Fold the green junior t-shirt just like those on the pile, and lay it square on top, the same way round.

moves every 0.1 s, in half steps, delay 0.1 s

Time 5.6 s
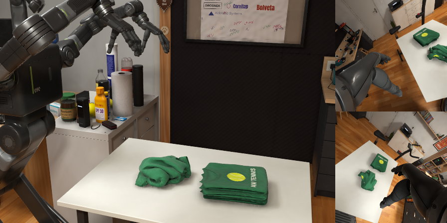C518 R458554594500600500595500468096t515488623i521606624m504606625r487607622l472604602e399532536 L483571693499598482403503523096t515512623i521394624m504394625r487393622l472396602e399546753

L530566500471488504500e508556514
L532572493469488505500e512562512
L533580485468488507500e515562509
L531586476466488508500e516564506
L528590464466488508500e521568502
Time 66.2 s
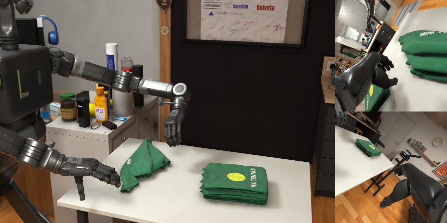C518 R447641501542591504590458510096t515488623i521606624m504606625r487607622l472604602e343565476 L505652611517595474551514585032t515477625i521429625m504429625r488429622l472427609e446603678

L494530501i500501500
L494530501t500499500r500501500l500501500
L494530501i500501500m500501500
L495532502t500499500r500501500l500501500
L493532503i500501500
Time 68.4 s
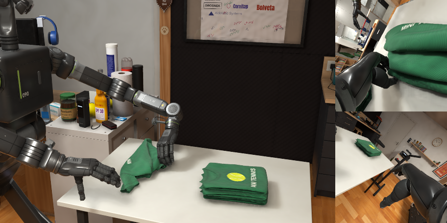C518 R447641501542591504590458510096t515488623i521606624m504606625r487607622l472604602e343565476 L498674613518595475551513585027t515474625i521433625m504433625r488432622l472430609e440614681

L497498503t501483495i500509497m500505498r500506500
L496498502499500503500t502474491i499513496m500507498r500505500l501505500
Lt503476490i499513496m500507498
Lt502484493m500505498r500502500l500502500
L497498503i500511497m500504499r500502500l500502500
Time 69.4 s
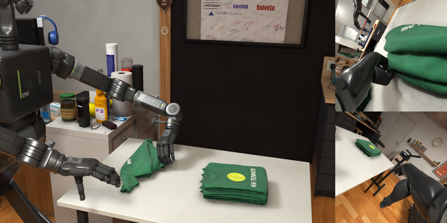C518 R447641501542591504590458510096t515488623i521606624m504606625r487607622l472604602e343565476 L497674614517595475551514585000t516455620i521440625m504443623r488443622l472441609e440614681

Lt503482491i500516494m501506498r500502500l500502500
Lr500502500l500502500
Lt502482491i499517494r500502500l500502500
Lm500505498
Lt502481491r500501500
Li498517494m500506498r500501500l500501500
Lr500501500
L502488499t503480490i499518493r500502500l500501500
L507472495i499519493m501507497l500502500
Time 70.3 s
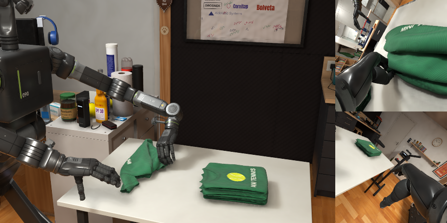C518 R447641501542591504590458510096t515488623i521606624m504606625r487607622l472604602e343565476 L498674614517595475551514585000t515454621i521441626m504445624r488447622l472445609e440614681

L508460492t503479490
L507454490
L505452491498498501500
L501450493496496502500t503478489m500507497r500501500
L498448495493494505500i500520492
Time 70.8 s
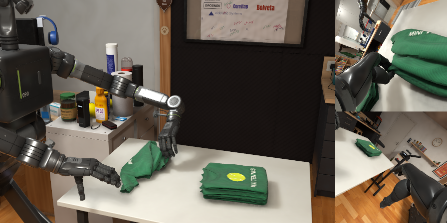C518 R447641501542591504590458510096t515488623i521606624m504606625r487607622l472604602e343565476 L499663611516595474550515585000t515454622i520441626m504445625r488449622l472447609e442610682

L498444495491492508500
L496444495490492511500i498520492m501508497l501501500
L496444495490492511500r500501500
L496444495490492511500
L493442494490490511500
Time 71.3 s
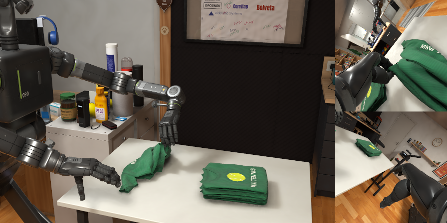C518 R447641501542591504590458510096t515488623i521606624m504606625r487607622l472604602e343565476 L498649609510594467542526587000t514454621i521442626m504446625r488450622l473448609e442607686

L491444495490490511500t505478489
L489446496491492508500
L490450498491492508500
L489452496491492508500i499520492m501508496
L488454497491494510500l500501500
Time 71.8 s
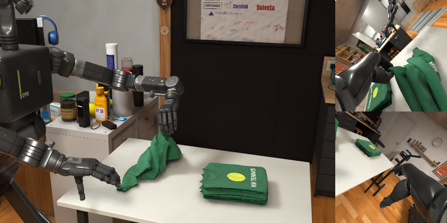C518 R447641501542591504590458510096t515488623i521606624m504606625r487607622l472604602e343565476 L496636608506592460533536587000t514454622i521441626m504445625r488450622l473448609e442605690

L486454498491494508500
L487464499494494507500
L492482501
L498494501498500501500
hold
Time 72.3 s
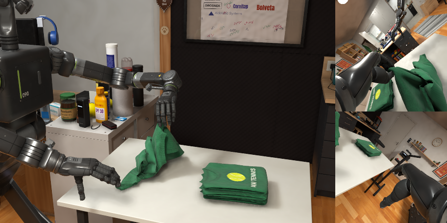C518 R447641501542591504590458510096t515488623i521606624m504606625r487607622l472604602e343565476 L494628607502590456527542587000t515454622i524442626m504445625r488450622l473449609e441603693

hold
hold
hold
hold
hold
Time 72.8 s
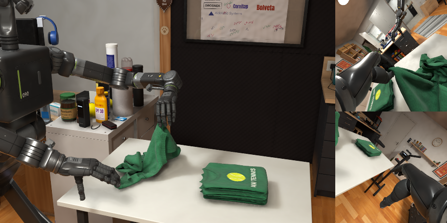C518 R447641501542591504590458510096t515488623i521606624m504606625r487607622l472604602e343565476 L494628607502590456527542586000t515454622i524442626m504445625r488450622l473449609e441604693

hold
hold
hold
hold
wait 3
L494480501496498502500
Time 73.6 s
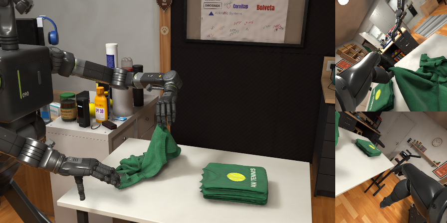C518 R447641501542591504590458510096t515488623i521606624m504606625r487607622l472604602e343565476 L494628607502590456527542587000t515454622i524442626m504445625r488450622l473449609e441604693

L491464500493498503500
L490456498493498503500
L489456496491498504500
L489456496491496504500
L489456496492496506500
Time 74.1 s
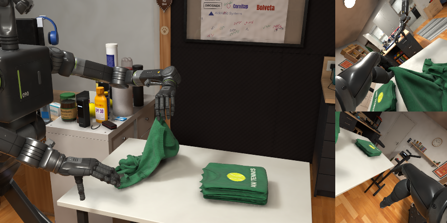C518 R447641501542591504590458510096t515488623i521606624m504606625r487607622l472604602e343565476 L492620606501587450524548584000t515454622i524442626m504445625r488450622l473449609e441602695

L490452498492498506500
L489452496491498504500
L489450496489496505500
L489448496489496505500
L490448498489496505500
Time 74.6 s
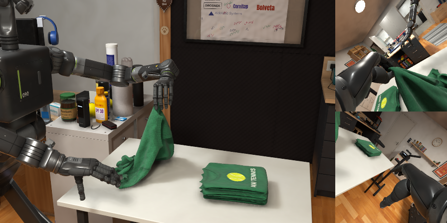C518 R447641501542591504590458510096t515488623i521606624m504606625r487607622l472604602e343565476 L490607604498582443519556581000t515454622i524442626m504445625r488450622l473449609e441600697

L489448496489498505500
L489448496489498505500
L489446496489496505500
L491444495489496505500
L491442495489496505500
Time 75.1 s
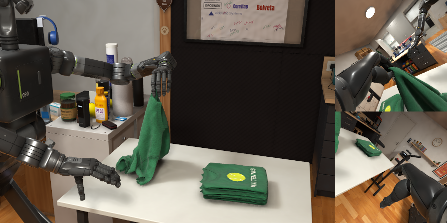C518 R447641501542591504590458510096t515488623i521606624m504606625r487607622l472604602e343565476 L488595602497577436515563576000t515454622i524442626m504445625r488450622l473449609e441598698

L491442495489498505500
L491444495488498503500
L491444495488496503500
L489444496488496503500
L489444496488496503500
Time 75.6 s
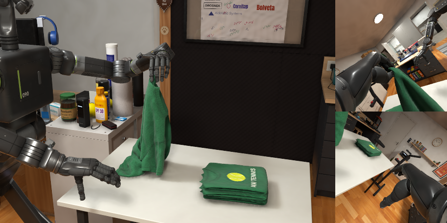C518 R447641501542591504590458510096t515488623i521606624m504606625r487607622l472604602e343565476 L486580600496570429510571570000t515454622i524442626m504445625r488450622l473449609e442596698

L491444495488496503500
L493446494487498501500
L491448495487498501500
L492448497488498503500
L492448497488496503500
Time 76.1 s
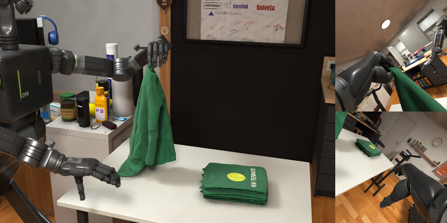C518 R447641501542591504590458510096t515488623i521606624m504606625r487607622l472604602e343565476 L484566598497562422507578562000t515454622i524442626m504445625r488450622l473449609e442593698

L494450496490496502500
L494452496490498502500e506496489
L494452496490498502500
L494456496490498502500
L493454499490496502500
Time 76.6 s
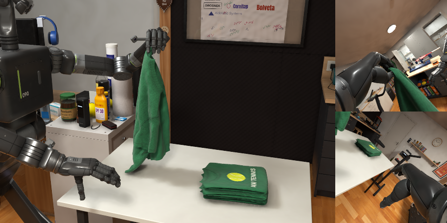C518 R447641501542591504590458510096t515488623i521606624m504606625r487607622l472604602e343565476 L483553597497554416503584554000t515454622i524442626m504445625r488450622l473449609e444591695

L493456499490496502500
L495456498492498501500
L494458496491498500500
L497474497494498501500
hold
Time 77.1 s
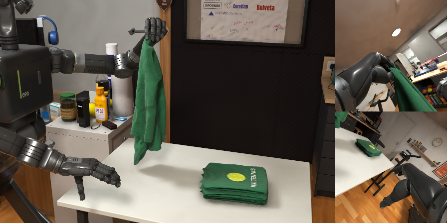C518 R447641501542591504590458510096t515488623i521606624m504606625r487607622l472604602e343565476 L482542596499548412501588548000t515454622i524442626m504445625r488450622l473449609e445588694

hold
hold
hold
hold
hold
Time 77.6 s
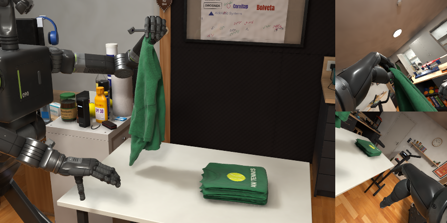C518 R447641501542591504590458510096t515488623i521606624m504606625r487607622l472604602e343565476 L482541595499547412500588547000t515454622i524442626m504445625r488450622l473449609e445588694

hold
hold
hold
hold
hold
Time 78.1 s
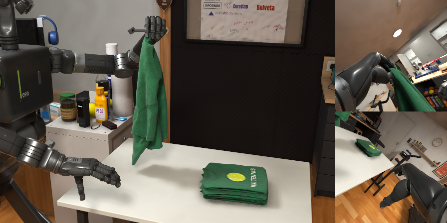C518 R447641501542591504590458510096t515488623i521606624m504606625r487607622l472604602e343565476 L482542595499547412500588547000t515454622i524442626m504445625r488450622l473449609e445588694

hold
hold
hold
hold
hold
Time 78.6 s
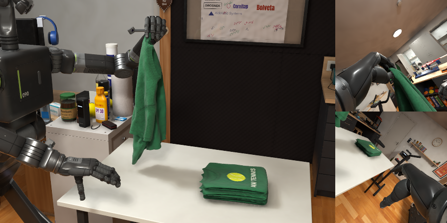C518 R447641501542591504590458510096t515488623i521606624m504606625r487607622l472604602e343565476 L482542595499547412500588547000t515454622i524442626m504445625r488450622l473449609e445588694

hold
hold
hold
hold
hold
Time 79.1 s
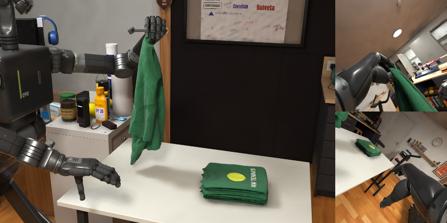C518 R447641501542591504590458510096t515488623i521606624m504606625r487607622l472604602e343565476 L482542595499547412500588547000t515454622i524442626m504445625r488450622l473449609e445588694

hold
hold
hold
hold
hold
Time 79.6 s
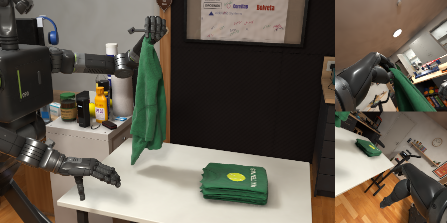C518 R447641501542591504590458510096t515488623i521606624m504606625r487607622l472604602e343565476 L482542595499547412500588547000t515454622i524442626m504445625r488450622l473449609e445588694

hold
hold
hold
hold
hold
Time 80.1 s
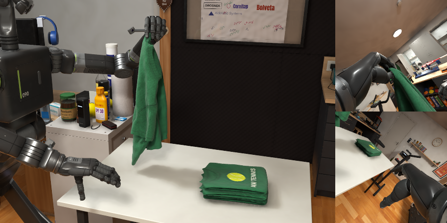C518 R447641501542591504590458510096t515488623i521606624m504606625r487607622l472604602e343565476 L482542595499547412500588547000t515454622i524442626m504445625r488450622l473449609e445588694

hold
hold
hold
hold
hold
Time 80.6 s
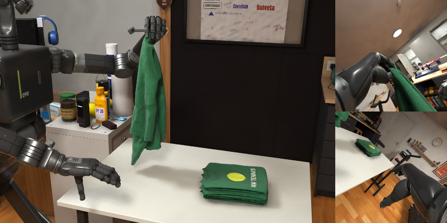C518 R447641501542591504590458510096t515488623i521606624m504606625r487607622l472604602e343565476 L482542595499547412500588547000t515454622i524442626m504445625r488450622l473449609e445588694

hold
hold
hold
hold
hold
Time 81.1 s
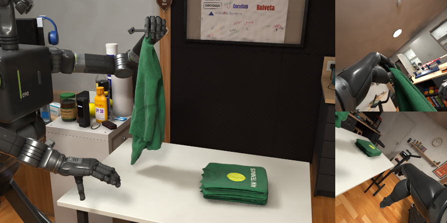C518 R447641501542591504590458510096t515488623i521606624m504606625r487607622l472604602e343565476 L482542595499547412500588547000t515454622i524442626m504445625r488450622l473449609e445588694

hold
hold
hold
hold
hold
hold
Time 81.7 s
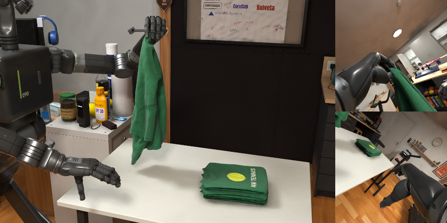C518 R447641501542591504590458510096t515488623i521606624m504606625r487607622l472604602e343565476 L482542595499547412500588547000t515454622i524442626m504445625r488450622l473449609e445588694

hold
hold
hold
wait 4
R499498503
R502496505503500501500
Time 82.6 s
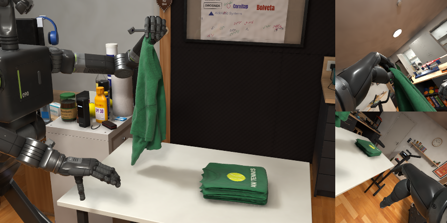C518 R447641501542591504590458510096t515488623i521606624m504606625r487607622l472604602e343565476 L482542595499547412500588547000t515454622i524442626m504445625r488450622l473449609e445588694

R507494510505502502500
R512494512507502501500e506506499
R514494518509504500500e513512501
R516494521512504501500e511512500
R521490528514504502500e521512502
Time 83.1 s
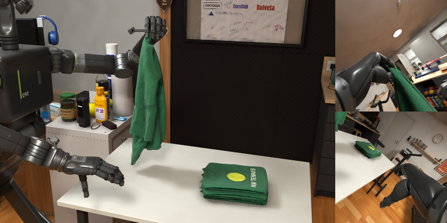C518 R451640505541591510591458504096t515488623i521606624m504606625r487607622l472604602e346566476 L482541595499547412500588547000t515454622i524442626m504445625r488450622l473449609e445588694

R525490533517504504500e522518501
R528486538519504503500e521516502
R526488543523504503500e522520501
R525488548526504504500e522524506
R528482553528504505500e524528505
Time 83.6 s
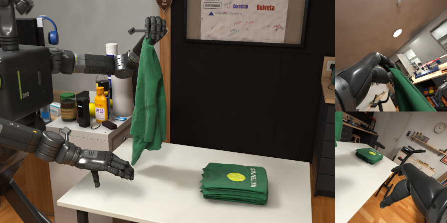C518 R458638516538589526592462493096t515488623i521606624m504606625r487607622l472604602e352571477 L482542595499547412500588547000t515454622i524442626m504445625r488450622l473449609e445588694

R527482556531504506500e524530505
R524484559535504504500e522536506
R525478561537502505500e522536506
R523470562539502505500e520534506
R521472563540500506500e521540508
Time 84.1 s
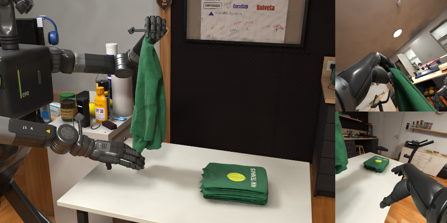C518 R465633532535579551594472480096t515488623i521606624m504606625r487607622l472604602e358579479 L482542595499547412500588547000t515454622i524442626m504445625r488450622l473449609e445588694

R519466559542500506500e517544510
R515464554541500504500e513544510
R512460547541500504500e511542510
R512458543541500504500e511538510
R511458535540500502500e509538511
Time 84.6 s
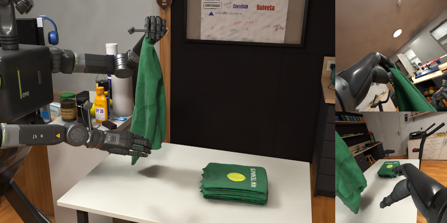C518 R469623545531559575595484473096t515488623i521606624m504606625r487607622l472604602e361588481 L482541595499547412500588547000t515454622i524442626m504445625r488450622l473449609e445588694

R510460528538500501500e507536510
R508460523536502502500e505534511
R506462515533502501500e502532510
R505464511530500500500
R503470507526500499500
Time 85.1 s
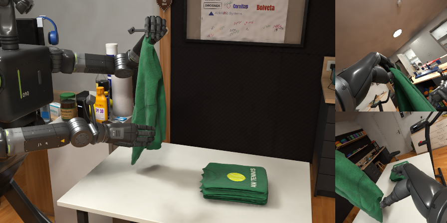C518 R472613552531532589595495469096t515488623i521606624m504606625r487607622l472604602e363597483 L482541595499547412500588547000t515454622i524442626m504445625r488450622l473449609e445588694

R502474504522502499500
R501478502518502501500
R500484500511500500500
R500490500506500499500
hold
